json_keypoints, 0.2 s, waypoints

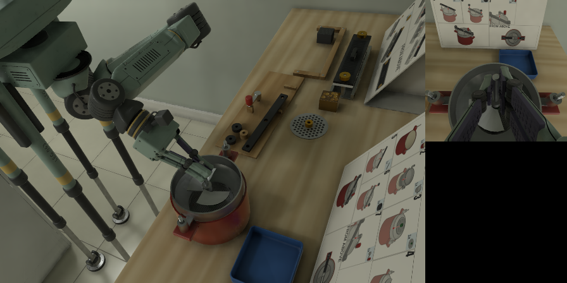R 666 -202 172, 80 -12 -59, -14 -99 2, 8. Base. Camera 912 -608 728, -32 62 -71, 94 30 -16
{"arm": {"points": [569.8, -187.0, 242.9, 667.6, -187.8, 172.1, 663.7, -215.8, 172.6]}, "base": [0.0, 0.0, 0.000]}

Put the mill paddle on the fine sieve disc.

{"arm": {"points": [570.7, -187.4, 209.5, 667.6, -191.4, 138.2, 664.9, -211.6, 138.5]}, "base": [0.4, 0.4, 0.000]}
